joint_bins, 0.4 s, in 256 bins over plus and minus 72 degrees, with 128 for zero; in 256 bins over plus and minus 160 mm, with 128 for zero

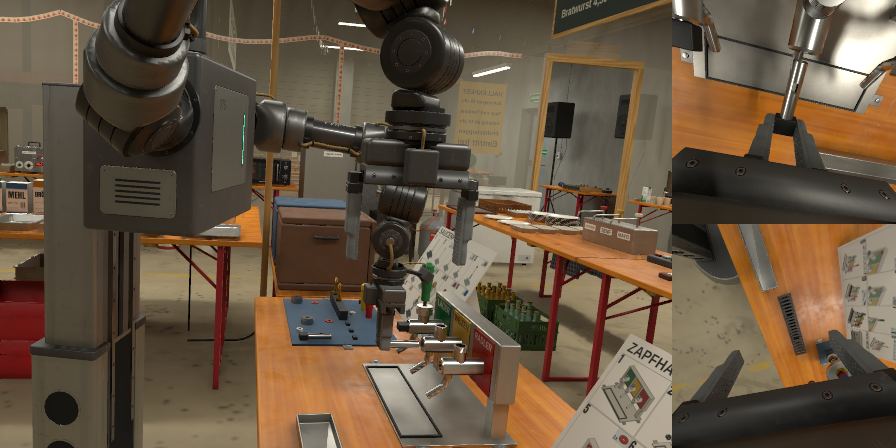R joints 140 47 -134 122 -70 25 -124, 437 -361 1170, 0 0 -100, 99 17 0, 110. L joints 86 14 -113 109 -68 -11 17, 427 108 896, 0 0 -100, 24 -97 0, 25. Torso joints 826. Base. Camera 409 -989 1287, -8 99 -15, 99 9 7

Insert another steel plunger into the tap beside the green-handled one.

128 128 128 128 128 128 128 255 128 129 128 125 128 131 124 40 128 128 128 128
